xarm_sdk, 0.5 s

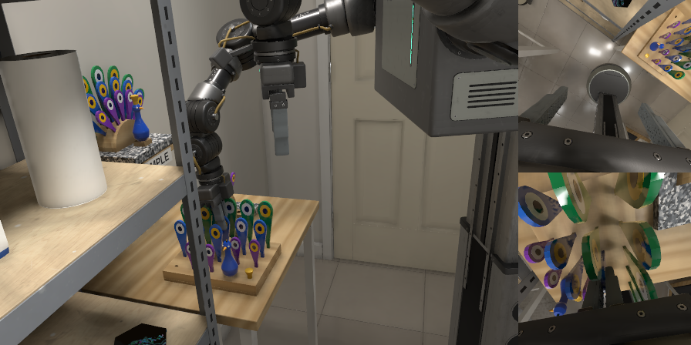R 510 -175 114, -13 5 -99, -35 -94 0, 5. L 362 139 440, 0 0 -100, 0 -100 0, 110. Base. Camera 382 836 663, 2 -93 -38, -100 1 -8
right.set_servo_cartesian([510.3, -174.6, 113.7, 180.0, 8.2, -20.7])
right.set_gripper_position(42)
left.set_servo_cartesian([361.7, 138.9, 439.9, 180.0, 0.0, 0.1])
left.set_gripper_position(850)
base.move(0.0, 0.0, 0.0)

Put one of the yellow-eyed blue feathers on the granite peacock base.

right.set_servo_cartesian([510.3, -174.4, 163.8, 179.6, 7.6, -23.3])
right.set_gripper_position(2)
left.set_servo_cartesian([361.8, 138.7, 439.9, 180.0, 0.0, 0.1])
